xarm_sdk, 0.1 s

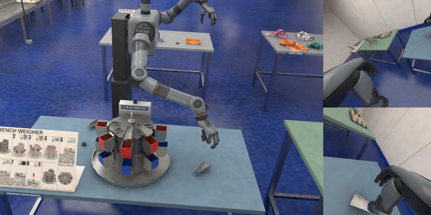R 492 -635 909, -1 1 -100, 71 -70 -1, 54, tips 16 11 124, 27 82 125, 6 82 125, -13 40 66. L 469 281 1313, 1 1 -100, -86 51 0, 69, tips 17 -4 124, 27 -89 125, 6 -89 125, -13 -40 67. Base. Camera 315 -1935 1865, -6 86 -51, 99 9 5
right.set_servo_cartesian([492.2, -634.8, 908.7, -179.2, 0.3, 45.5])
right.set_gripper_position(482)
right.move_thumb(16.4, 11.2, 123.7)
right.move_index(26.7, 82.0, 124.9)
right.move_middle(5.6, 82.2, 125.1)
right.move_ring(-13.1, 40.4, 66.4)
left.set_servo_cartesian([469.3, 280.6, 1312.6, -180.0, 0.7, -120.5])
left.set_gripper_position(612)
left.move_thumb(17.0, -3.6, 123.7)
left.move_index(27.4, -89.2, 124.9)
left.move_middle(5.6, -89.2, 124.6)
left.move_ring(-13.1, -40.5, 66.7)
base.move(0.0, 0.0, 0.0)

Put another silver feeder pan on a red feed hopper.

right.set_servo_cartesian([487.6, -641.7, 852.9, -179.4, 0.4, 45.6])
right.set_gripper_position(481)
right.move_thumb(16.6, 11.0, 123.7)
right.move_index(26.9, 81.6, 124.9)
right.move_middle(5.6, 81.8, 125.0)
right.move_ring(-13.3, 40.3, 65.9)
left.set_servo_cartesian([469.0, 280.6, 1312.7, -180.0, 0.7, -120.5])
left.set_gripper_position(615)
left.move_thumb(17.1, -3.7, 123.6)
left.move_index(27.6, -88.9, 124.8)
left.move_middle(5.6, -88.9, 124.6)
left.move_ring(-13.2, -40.4, 66.8)
